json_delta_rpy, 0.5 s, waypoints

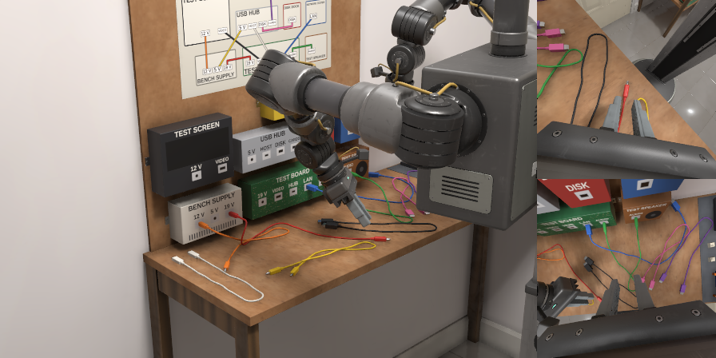R 447 -251 215, 26 -3 -97, -9 -100 0, 26. L 397 -81 57, -51 -27 -82, -46 89 0, 20. Base. Camera -485 1358 780, 59 -73 -35, -78 -63 -2

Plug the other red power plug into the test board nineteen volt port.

{"right": {"position": {"x": -0.5, "y": -0.5, "z": -0.1}}, "left": {"position": {"x": -28.4, "y": -16.3, "z": -37.9}, "rotation": {"roll": 0.0, "pitch": 0.0, "yaw": 0.9}}, "base": {"forward": 0.2, "left": 0.0, "turn_left": 0.0}}
